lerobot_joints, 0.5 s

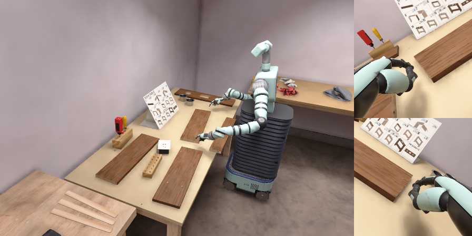R joints 16 13 -35 117 21 -77 64, 437 -15 770, 13 33 -94, 98 12 18, 0, tips 28 65 79, 24 93 101, 5 34 54. L joints -15 55 25 78 118 -56 -22, 363 602 768, 20 -29 -94, -98 -12 -17, 0, tips 27 -66 79, 24 -92 102, 5 -33 54. Torso joints 209. Base. Camera -35 2103 1787, 33 -82 -47, -92 -39 4
{"right_j1.pos": 15.8, "right_j2.pos": 12.8, "right_j3.pos": -34.6, "right_j4.pos": 116.6, "right_j5.pos": 20.5, "right_j6.pos": -77.2, "right_j7.pos": 64.4, "right_grip.pos": 0, "right_thumb_x.pos": 27.5, "right_thumb_y.pos": 65.4, "right_thumb_z.pos": 79.2, "right_index_x.pos": 24.2, "right_index_y.pos": 92.9, "right_index_z.pos": 101.4, "right_middle_x.pos": 5.0, "right_middle_y.pos": 33.8, "right_middle_z.pos": 53.6, "left_j1.pos": -14.7, "left_j2.pos": 55.4, "left_j3.pos": 25.0, "left_j4.pos": 77.9, "left_j5.pos": 117.7, "left_j6.pos": -56.0, "left_j7.pos": -21.6, "left_grip.pos": 0, "left_thumb_x.pos": 27.1, "left_thumb_y.pos": -65.5, "left_thumb_z.pos": 79.2, "left_index_x.pos": 24.2, "left_index_y.pos": -92.3, "left_index_z.pos": 101.8, "left_middle_x.pos": 4.6, "left_middle_y.pos": -33.5, "left_middle_z.pos": 53.6, "t1.pos": 208.9, "forward.pos": 0.0, "left.pos": 0.0, "turn_left.pos": 0.0}

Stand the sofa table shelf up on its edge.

{"right_j1.pos": 14.6, "right_j2.pos": 12.5, "right_j3.pos": -36.6, "right_j4.pos": 110.7, "right_j5.pos": 14.9, "right_j6.pos": -69.3, "right_j7.pos": 64.1, "right_grip.pos": 0, "right_thumb_x.pos": 27.5, "right_thumb_y.pos": 65.9, "right_thumb_z.pos": 79.3, "right_index_x.pos": 24.2, "right_index_y.pos": 92.7, "right_index_z.pos": 101.5, "right_middle_x.pos": 4.9, "right_middle_y.pos": 33.8, "right_middle_z.pos": 53.5, "left_j1.pos": -11.4, "left_j2.pos": 51.6, "left_j3.pos": 22.7, "left_j4.pos": 74.1, "left_j5.pos": 115.9, "left_j6.pos": -55.1, "left_j7.pos": -26.1, "left_grip.pos": 0, "left_thumb_x.pos": 27.1, "left_thumb_y.pos": -65.5, "left_thumb_z.pos": 79.1, "left_index_x.pos": 24.6, "left_index_y.pos": -92.4, "left_index_z.pos": 101.9, "left_middle_x.pos": 4.5, "left_middle_y.pos": -33.5, "left_middle_z.pos": 54.2, "t1.pos": 208.9, "forward.pos": 0.0, "left.pos": -0.1, "turn_left.pos": 0.0}
